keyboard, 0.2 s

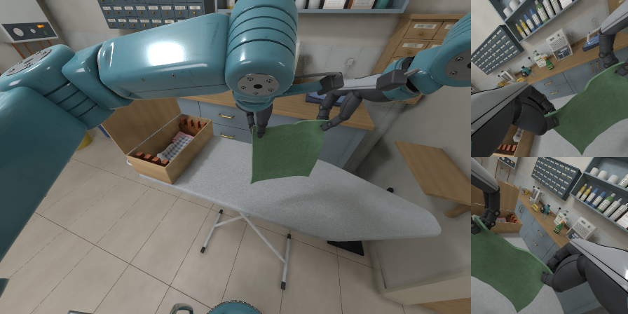R 221 208 338, -19 98 7, -15 -10 98, 0, tips 15 42 123, 20 55 124, 4 56 124. L 55 208 312, 16 98 12, 15 10 -98, 0, tips 16 -40 124, 22 -55 125, 4 -54 124. Base. Head 6 43. Camera 1395, 0 68 73, 100 0 0

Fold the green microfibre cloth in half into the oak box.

B 40 10 6.6
